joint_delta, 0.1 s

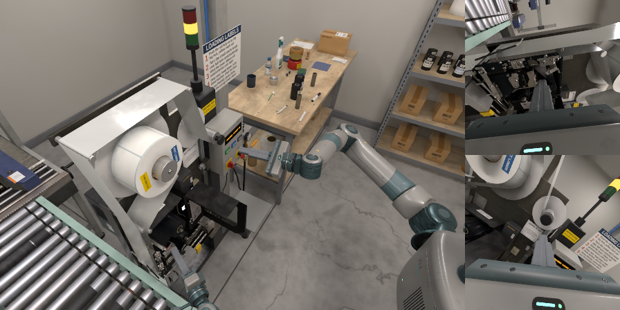R joints 102 43 -79 116 25 -86 -132, 767 -241 1331, 98 -15 -14, -7 -88 46, 0. L joints 67 32 -70 75 -4 -1 -16, 915 101 1074, 80 -61 2, -1 1 100, 0. Torso joints 696. Base. Camera 541 500 2043, 25 -68 -69, -94 -34 0

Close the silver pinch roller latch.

R500500500499500500500500 L543491458477520502519500 B500500500
